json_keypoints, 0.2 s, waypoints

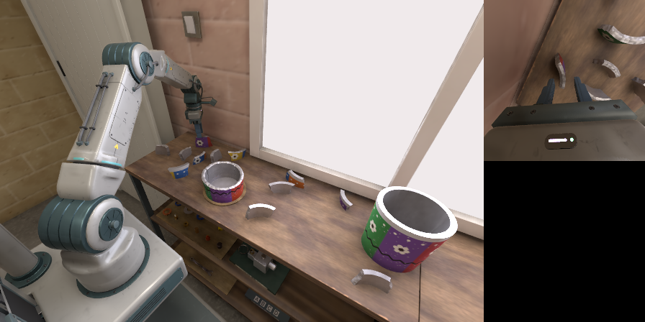R 617 273 81, 1 -5 -100, -77 -63 2, 38. Camera 35 -432 579, 63 50 -60, 61 -80 -2
{"arm": {"points": [616.0, 278.6, 200.8, 640.0, 291.6, 80.4, 594.8, 254.5, 81.6]}}

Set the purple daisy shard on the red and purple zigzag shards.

{"arm": {"points": [625.7, 272.7, 185.9, 647.7, 289.3, 65.5, 607.2, 247.1, 66.5]}}
